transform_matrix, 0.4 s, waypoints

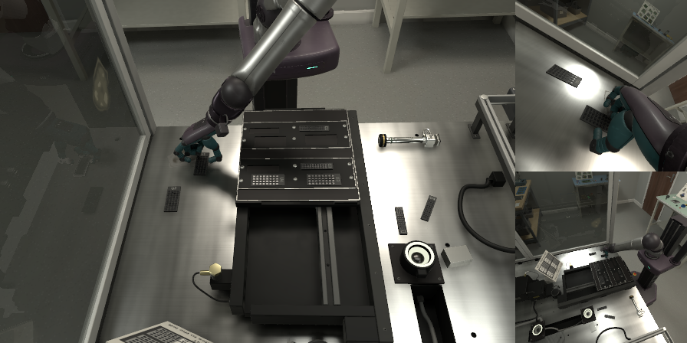R 416 -262 857, 17 -3 -99, -17 -99 0, 29, tips 16 17 107, 16 78 108, 7 44 74, -10 41 66, -22 39 60. Base. Camera 1159 -148 1706, -63 3 -78, 12 99 -6
matrix: 0.971 -0.171 0.169 0.416 -0.168 -0.985 -0.032 -0.262 0.172 0.003 -0.985 0.857; gripper: 0.029; thumb: 0.016 0.017 0.107; index: 0.016 0.078 0.108; middle: 0.007 0.044 0.074; ring: -0.010 0.041 0.066; little: -0.022 0.039 0.060
base: 0.000 0.000 0.000

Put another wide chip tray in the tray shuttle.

matrix: 0.971 -0.168 0.169 0.417 -0.165 -0.986 -0.032 -0.262 0.172 0.003 -0.985 0.842; thumb: 0.015 0.017 0.108; ring: -0.010 0.040 0.065; little: -0.021 0.039 0.060
